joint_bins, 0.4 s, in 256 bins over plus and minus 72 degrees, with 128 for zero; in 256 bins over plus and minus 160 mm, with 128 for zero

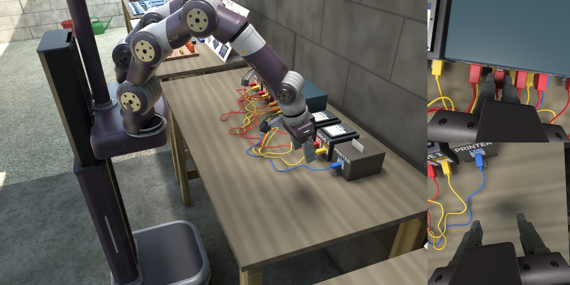R joints 32 25 25 86 18 31 -48, 478 -414 153, 29 1 -96, 1 -100 -1, 60. L joints -15 48 6 86 -13 13 27, 608 49 105, 45 -7 -89, -3 -100 6, 16. Torso joints 748. Base. Camera 29 -1123 732, 21 81 -55, 96 -29 -6

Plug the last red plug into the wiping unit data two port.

128 128 128 128 128 128 128 163 128 130 127 126 128 128 128 0 128 128 128 128
